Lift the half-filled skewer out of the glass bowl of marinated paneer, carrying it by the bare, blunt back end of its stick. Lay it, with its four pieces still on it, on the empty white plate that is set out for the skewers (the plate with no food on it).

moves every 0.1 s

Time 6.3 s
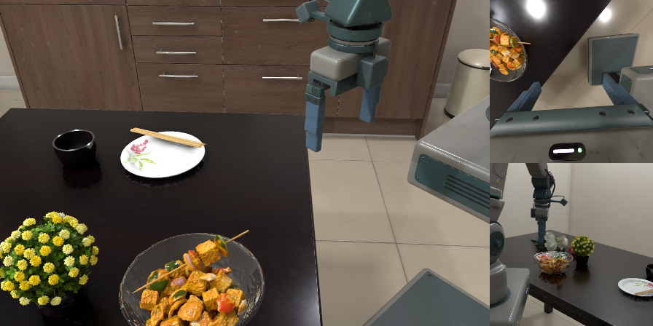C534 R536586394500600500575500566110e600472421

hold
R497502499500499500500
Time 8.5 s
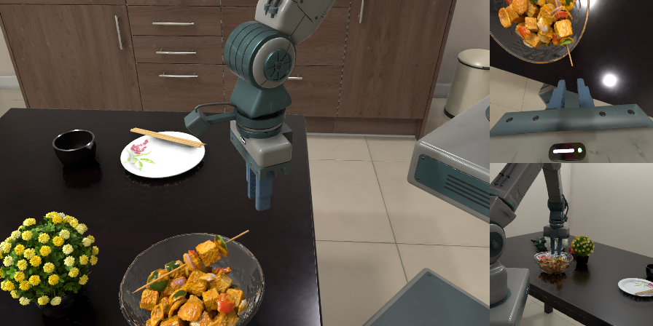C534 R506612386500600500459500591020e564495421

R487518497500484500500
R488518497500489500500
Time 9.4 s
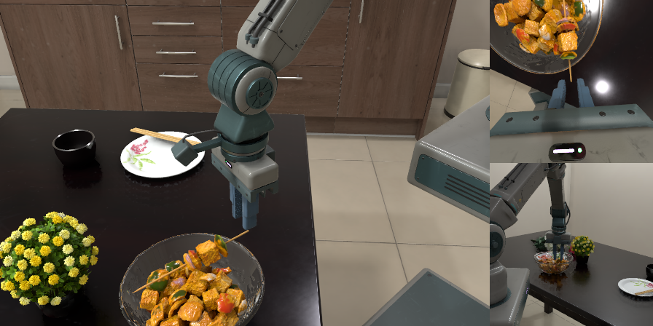C534 R501620385500600500448500585020e557503421

R501511500
R501514500
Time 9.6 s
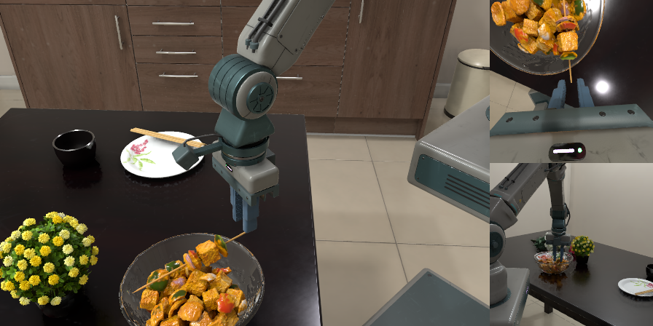C534 R501622385500600500448500585020e556504420

R500515499
R500513499
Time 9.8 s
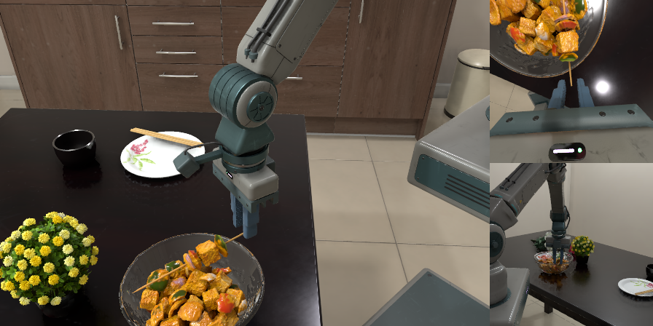C534 R501625385500600500448500585020e555506420

R500509500
hold
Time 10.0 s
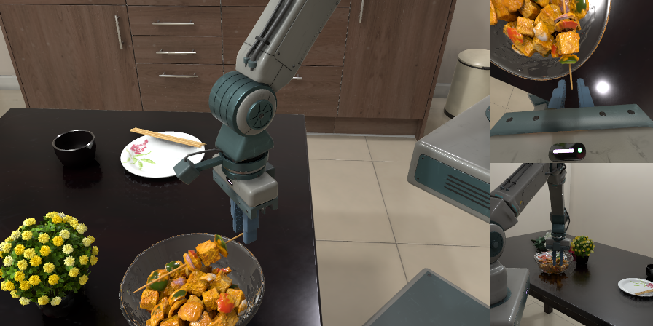C534 R501627385500600500448500585020e554507419

R500501500
R500500500
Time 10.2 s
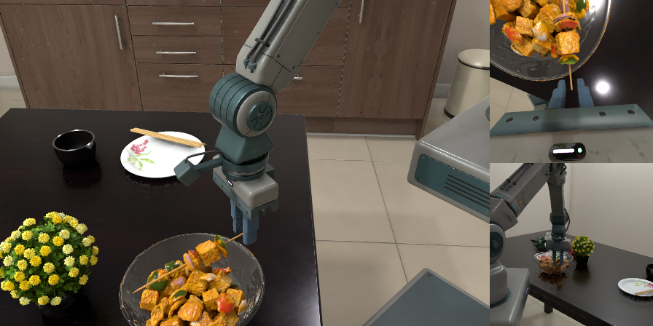C534 R501628385500600500448500585020e554507419

R500500500500500500480
hold
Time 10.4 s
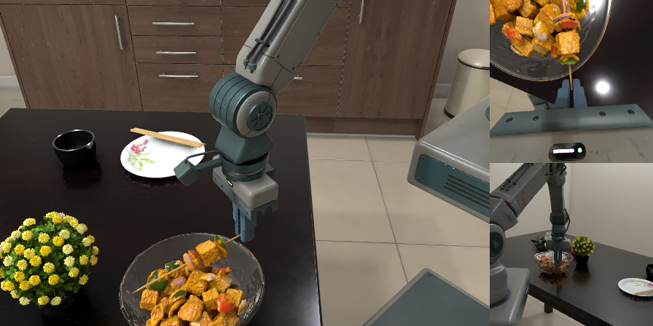C534 R501628385500600500448500585002e554508419

hold
hold
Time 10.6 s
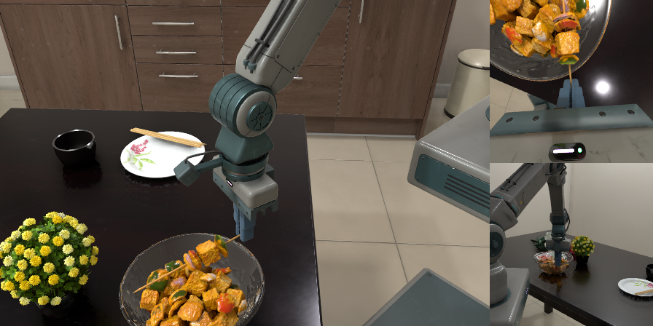C534 R501628385500600500448500585002e554508419

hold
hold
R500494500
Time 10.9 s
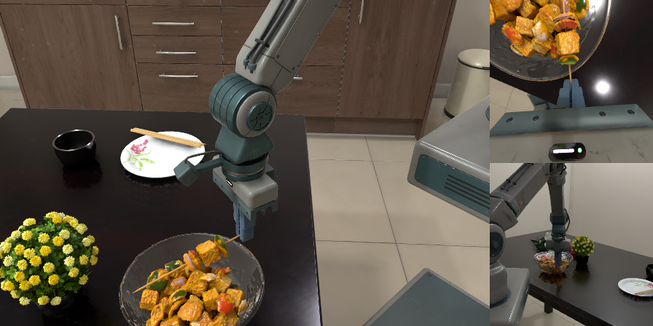C534 R501628385500600500448500585002e554508419

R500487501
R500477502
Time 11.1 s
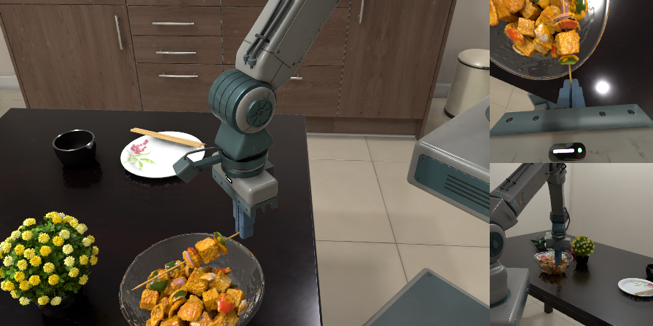C534 R501625385500600500448500585002e555506420

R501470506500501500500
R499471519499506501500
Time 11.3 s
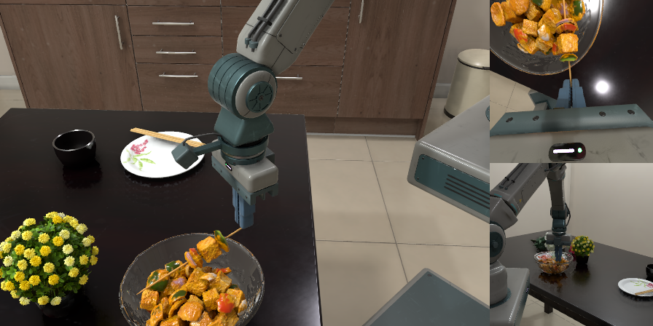C534 R501619386500600500448500585003e557503421

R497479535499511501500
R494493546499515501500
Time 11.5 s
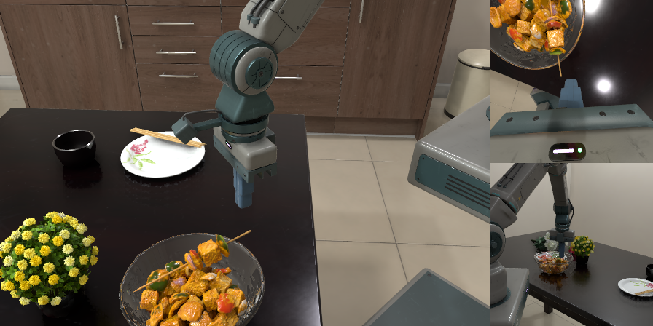C534 R500615393499600499455500589000e560499425

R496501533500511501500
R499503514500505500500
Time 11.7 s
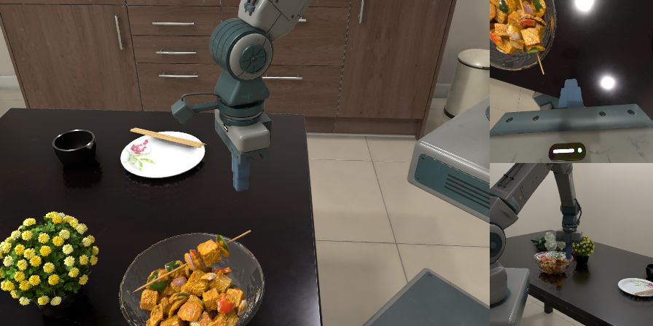C534 R499615401498600499463500593000e561498429

R500501500500501500500
R500500500500500500510
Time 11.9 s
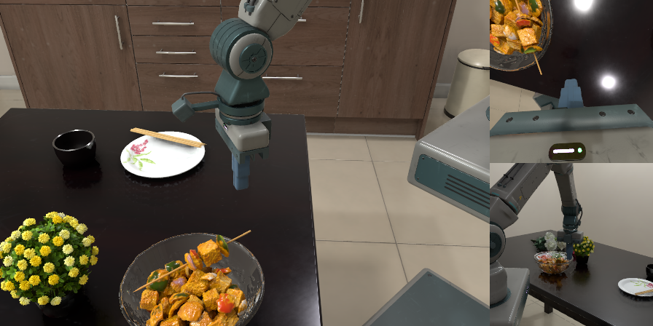C534 R499615401498600499464500593000e561498429

R501500497500499500509
R502501491500499500520
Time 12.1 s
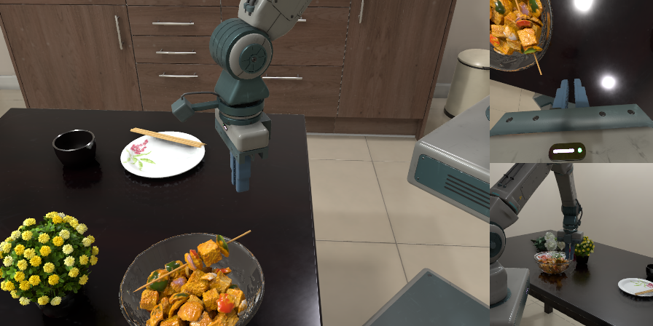C534 R499615401498600499463500593008e561498429

R504504479500496500500
R505506469501493499500
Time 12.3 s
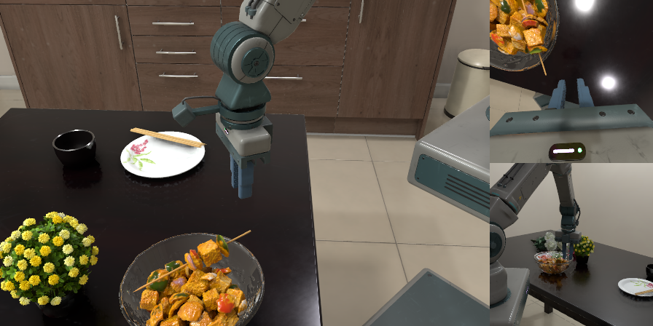C534 R500616397498600499462500592020e560499427

R505511465501491499500
R504517470501491499500
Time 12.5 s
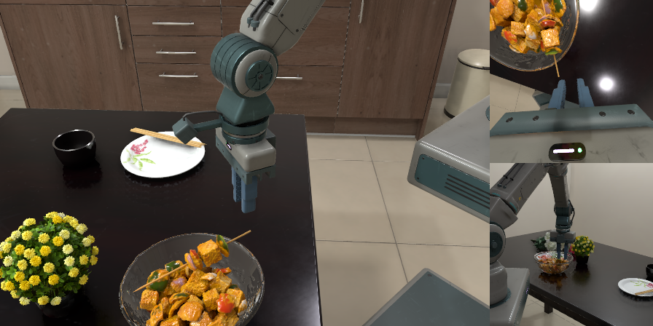C534 R501618390499600500456500590020e559501423

R504521481500493499500
R502519491
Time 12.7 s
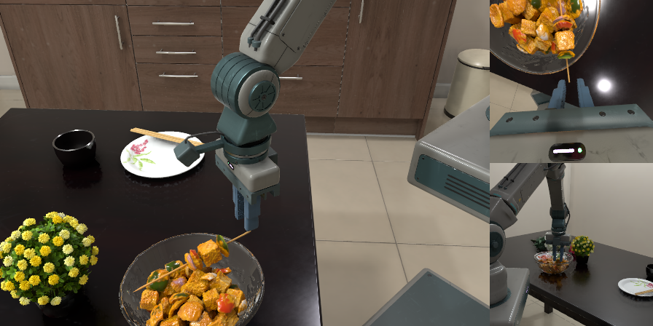C534 R502622385500600500451500587020e557504420

R500515497
R500511500
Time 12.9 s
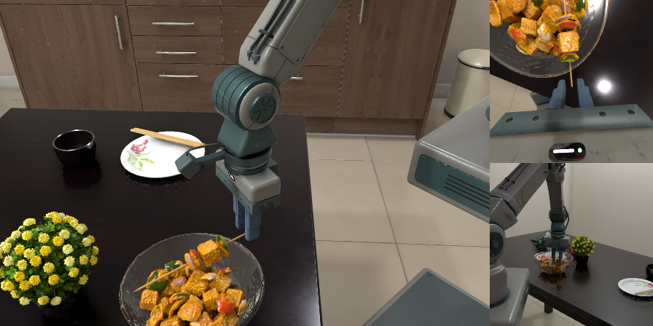C534 R502626384500600500450500587020e555506419

R500507500
hold
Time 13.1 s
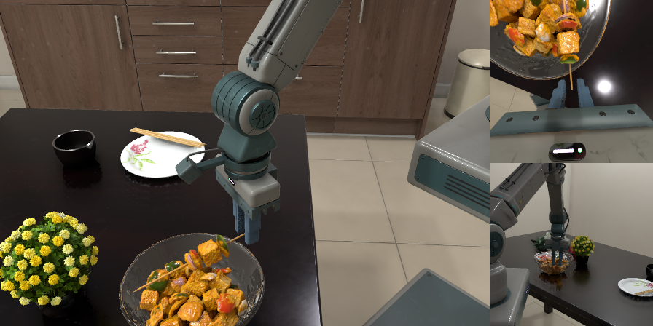C534 R502627384500600500450500587020e555507419

hold
R500499501500500500480
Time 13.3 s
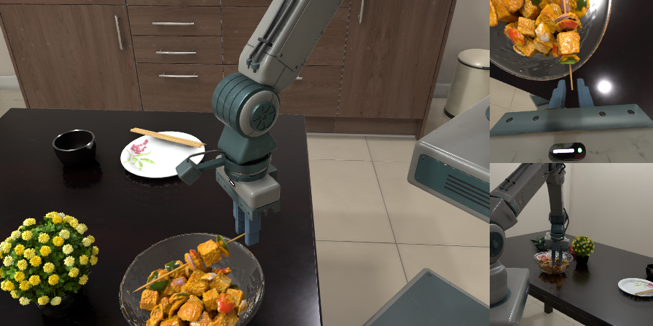C534 R502627384500600500450500587020e555507419

hold
hold
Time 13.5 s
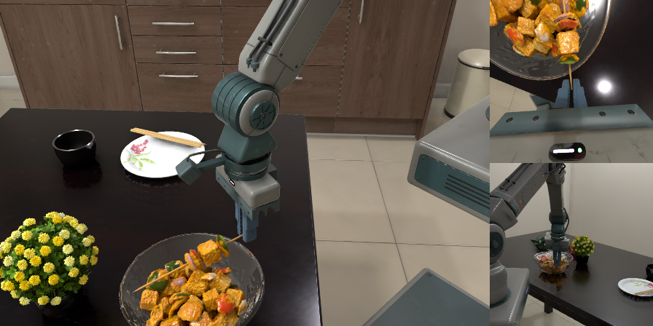C534 R502627385500600500450500587002e555507419

hold
hold
hold
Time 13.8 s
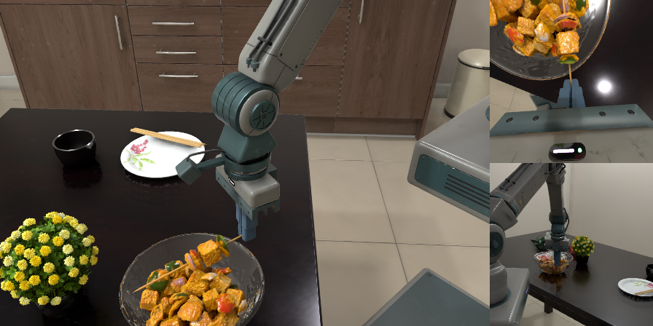C534 R502627385500600500450500587002e555507419

R501495500
R501488500
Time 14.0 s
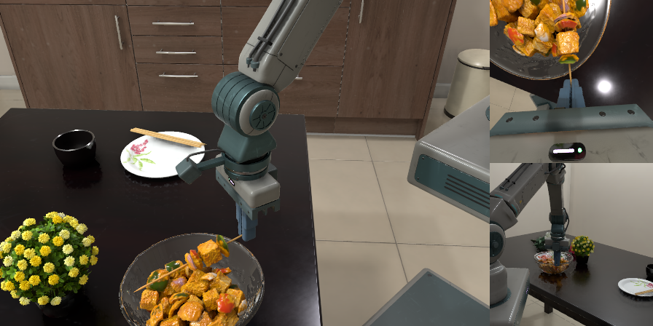C534 R502627385500600500450500587002e555506419

R500477501
R499470505500501500500
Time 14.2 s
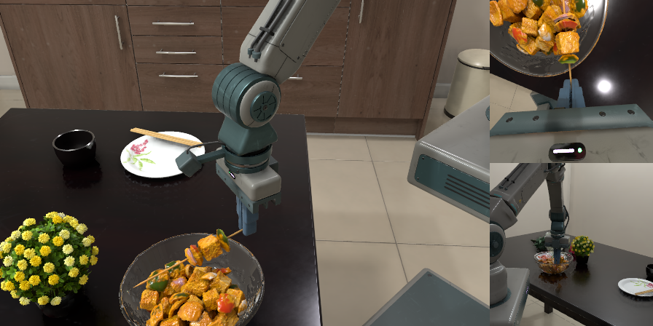C534 R502623385500600500450500587002e557504420

R498471519500506500500
R497478535499511501500
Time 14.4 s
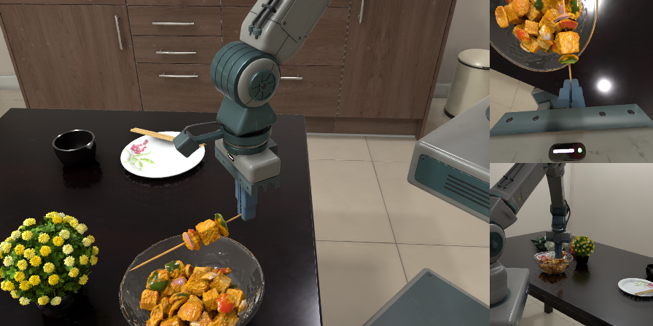C534 R501616388500600500453500588002e559500422

R494492546499515502500
R492504550499517502500
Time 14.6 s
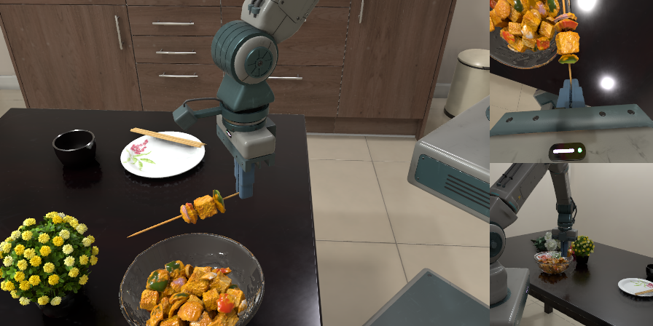C534 R500614397498600499462500593002e561497427

R489511550500518502500
R486512550500518503500
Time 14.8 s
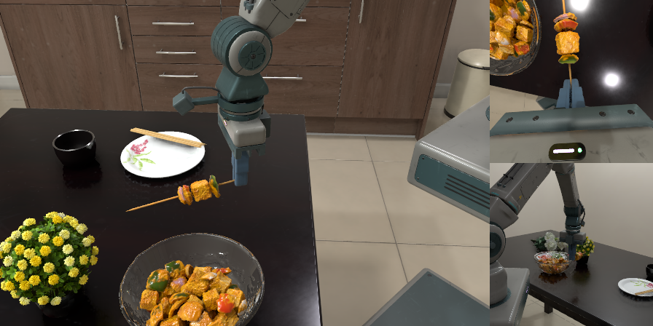C534 R498616407497600499475500597002e561498431

R482512549500518503500
R479511548500518503500
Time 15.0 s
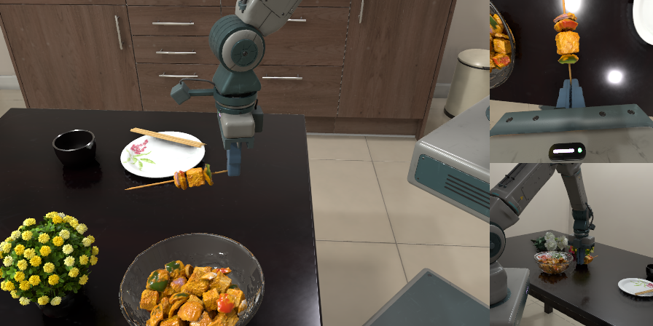C534 R494619417495600500488500599002e559499434

R477511547500518503500
R476511546500518503500
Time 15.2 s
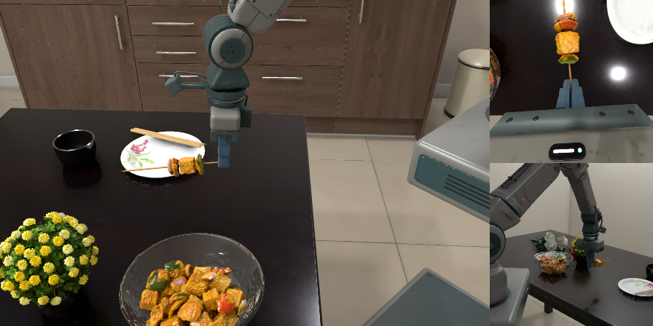C534 R490621427493600500501500600002e557502438

R475511545500518503500
R474512546501519503500
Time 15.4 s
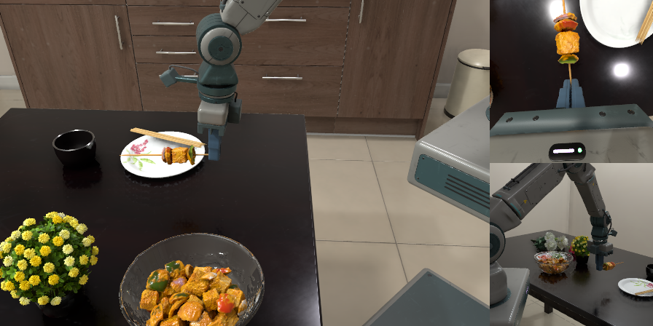C534 R484623437492600501514500599002e555506441

R475515545501518503500
R476517543501517502500
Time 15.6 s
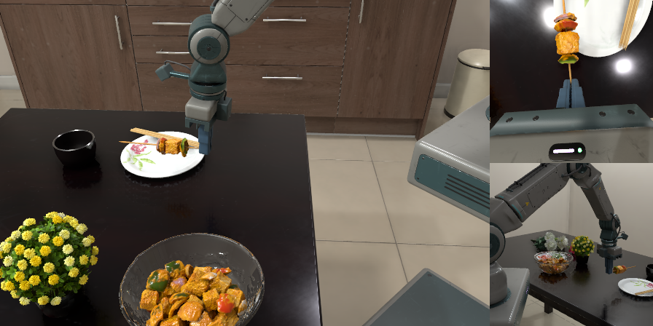C534 R479626446490600503527500596002e552511444

R480519536500512502500
R485519528500507502500
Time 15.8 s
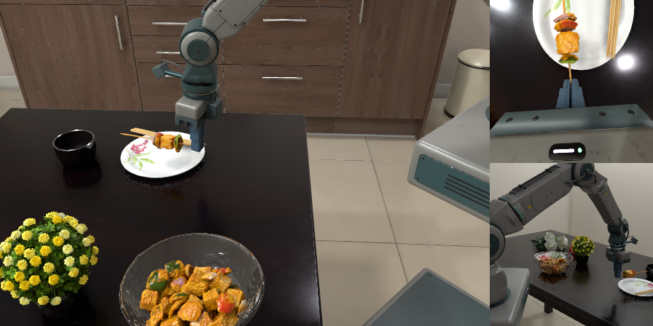C534 R474630454490599504537500593002e549517447

R492516519501503501500
R496512510
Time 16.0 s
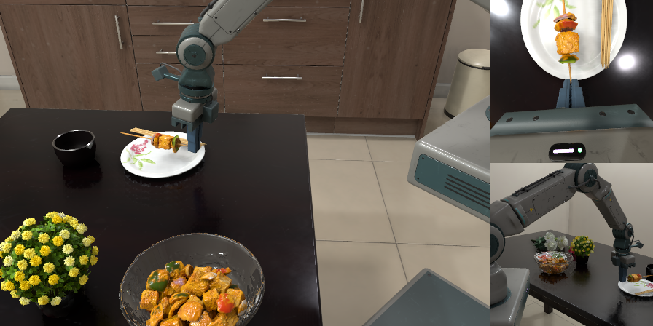C534 R472634459489599504539500592002e547521449

R498506504
hold
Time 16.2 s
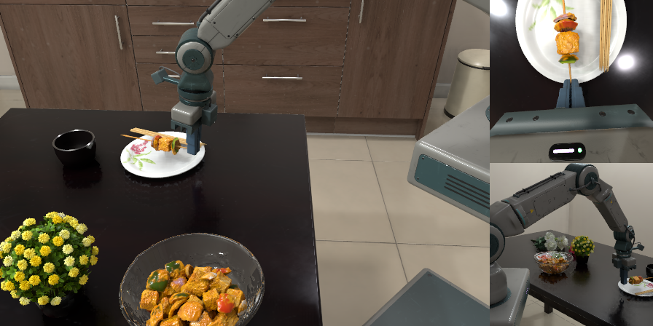C534 R472636459490599505539500592002e547522449

hold
hold
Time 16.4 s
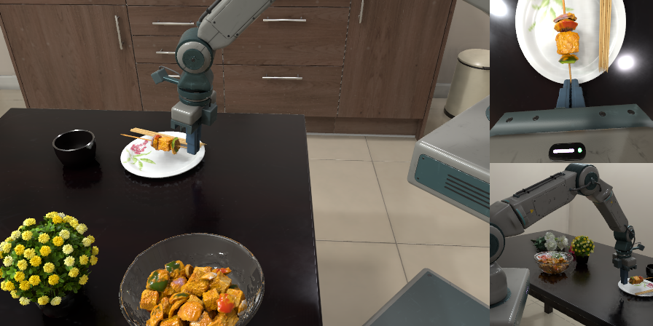C534 R472636460489599505539500592002e547522449

R500505499
R499509499
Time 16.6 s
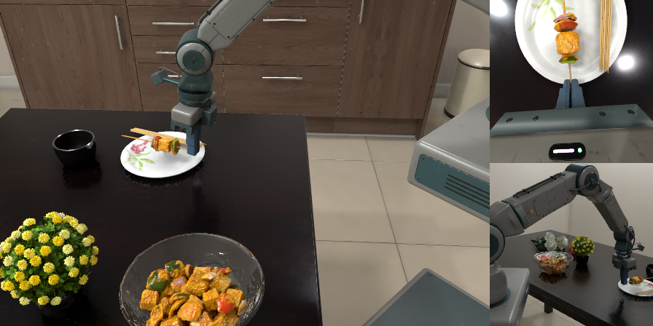C534 R472637459489599505539500592002e546523449

R499512499
R499511500
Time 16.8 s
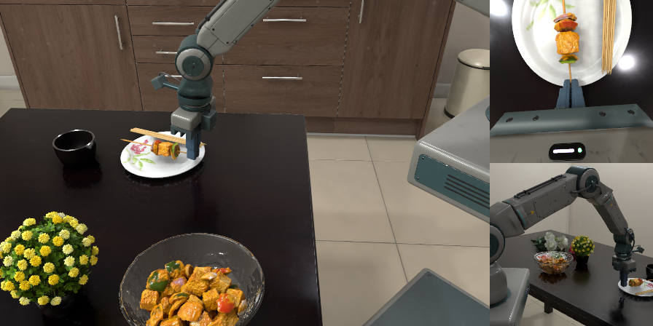C534 R471639459490599505539500592002e546524449

R500509500
R500507500
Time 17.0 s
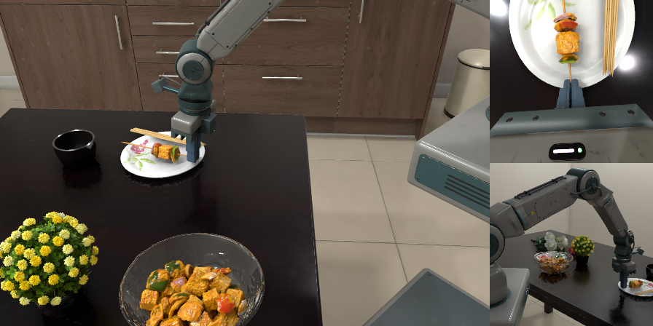C534 R471641459489599505539500592002e545526449

hold
hold
